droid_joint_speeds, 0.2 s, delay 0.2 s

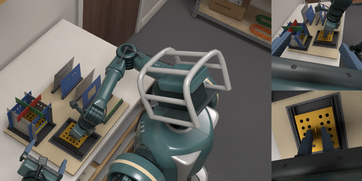R joints 84 7 -95 109 -120 91 103, 391 50 66, 38 -1 -93, -1 -100 0, 20. L joints 6 45 36 126 -65 92 -57, 342 269 271, 34 -86 -38, -90 -17 -41, 110. Torso joints 403. Base. Camera -100 738 1416, 23 -59 -78, -85 -51 13

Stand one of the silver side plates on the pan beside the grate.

[0.10, 0.01, 0.12, 0.04, 0.13, 0.10, -0.02, 0.82, 0.00, 0.00, 0.00, 0.00, 0.00, 0.00, 0.00, 0.00, 0.000, 0.000, 0.000, 0.00]
